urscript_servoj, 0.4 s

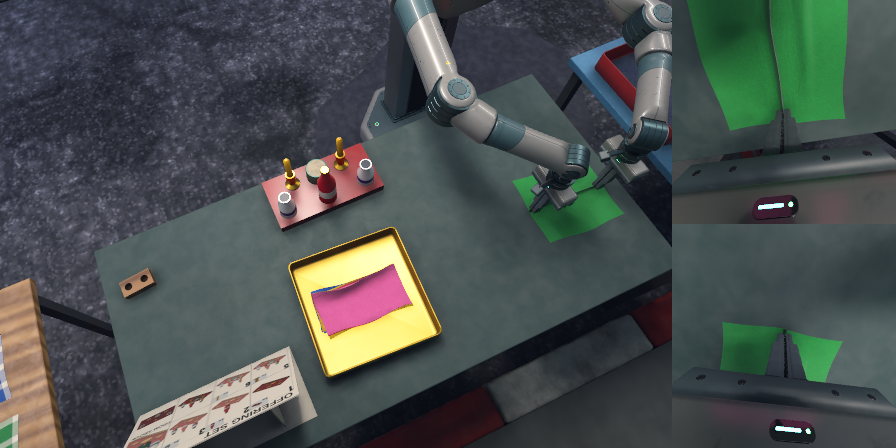R joints 85 16 -101 63 -89 77 -40, 741 -113 13, 0 0 -100, -100 5 0, 2. L joints 77 13 -84 56 77 -86 -50, 758 102 13, 0 0 -100, -100 4 0, 2. Torso joints 680. Base. Camera 1049 -852 1274, -38 13 -92, 42 91 -4
servoj([1.4827, 0.2826, -1.7651, 1.0929, -1.5519, 1.3352, -0.7032]) # right
rq_move(251) # right
servoj([1.3503, 0.2272, -1.4607, 0.9761, 1.3525, -1.4975, -0.8678]) # left
rq_move(251) # left
set_torso([0.680])
set_base([0.000, 0.000, 0.0000])

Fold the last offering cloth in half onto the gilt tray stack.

servoj([1.4889, 0.2863, -1.7593, 1.0951, -1.5412, 1.3449, -0.6819]) # right
rq_move(249) # right
servoj([1.3587, 0.2309, -1.4598, 0.9898, 1.3542, -1.5076, -0.8924]) # left
rq_move(249) # left
set_base([0.000, 0.000, 0.0001])
